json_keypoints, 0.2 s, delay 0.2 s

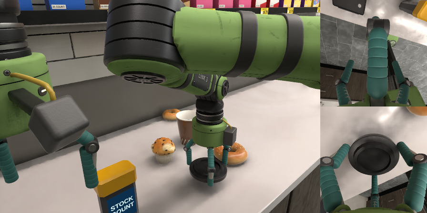R 278 -398 39, 0 0 -100, -84 -55 0, 95. L 473 -60 243, 0 0 -100, 0 -100 0, 102. Camera 311 92 406, 16 -92 -35, -99 -15 -6
{"right": {"points": [277.3, -398.0, 159.2, 326.1, -366.6, 39.4, 229.8, -429.7, 39.0]}, "left": {"points": [473.2, -59.9, 362.5, 473.3, -121.0, 242.6, 473.1, 1.0, 242.4]}}

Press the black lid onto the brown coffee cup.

{"right": {"points": [300.0, -480.1, 232.6, 345.1, -450.8, 112.8, 255.7, -509.5, 112.5]}, "left": {"points": [473.3, -60.6, 362.4, 473.5, -121.7, 242.5, 473.3, 0.3, 242.4]}}
